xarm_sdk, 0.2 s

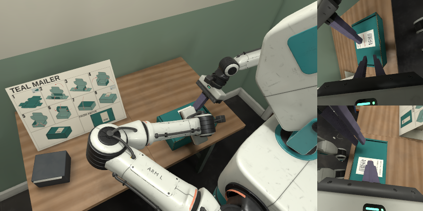R 426 -95 122, 9 49 -87, 98 -19 0, 0. L 387 -6 137, 46 -27 -85, -85 15 -51, 24. Base. Camera 93 413 890, 46 -42 -78, -63 -77 4
right.set_servo_cartesian([425.9, -95.2, 121.6, -179.9, -30.1, 79.1])
right.set_gripper_position(0)
left.set_servo_cartesian([386.9, -5.9, 137.4, -149.0, -9.1, -105.7])
left.set_gripper_position(160)
base.move(0.0, 0.0, 0.0)

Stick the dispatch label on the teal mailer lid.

right.set_servo_cartesian([404.2, -91.0, 122.6, -179.8, -30.0, 79.2])
right.set_gripper_position(1)
left.set_servo_cartesian([401.0, 34.6, 144.8, -153.6, -12.7, -106.4])
left.set_gripper_position(266)
base.move(-0.1, -0.1, 0.0)
